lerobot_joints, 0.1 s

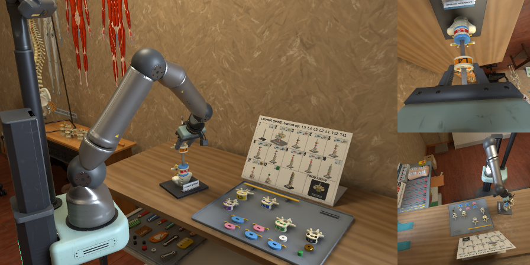R joints 28 28 43 113 27 45 -103, 485 189 200, -5 61 -79, -100 -8 0, 46. Torso joints 477. Base. Camera -198 -1058 754, 49 81 -33, 85 -52 -1
{"j1.pos": 28.1, "j2.pos": 28.1, "j3.pos": 42.8, "j4.pos": 113.0, "j5.pos": 27.4, "j6.pos": 44.7, "j7.pos": -103.4, "grip.pos": 42, "t1.pos": 476.5, "forward.pos": 0.0, "left.pos": 0.0, "turn_left.pos": 0.0}

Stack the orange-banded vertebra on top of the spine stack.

{"j1.pos": 27.1, "j2.pos": 32.6, "j3.pos": 41.9, "j4.pos": 114.6, "j5.pos": 26.5, "j6.pos": 39.3, "j7.pos": -105.5, "grip.pos": 37, "t1.pos": 476.6, "forward.pos": 0.1, "left.pos": -0.1, "turn_left.pos": 0.0}
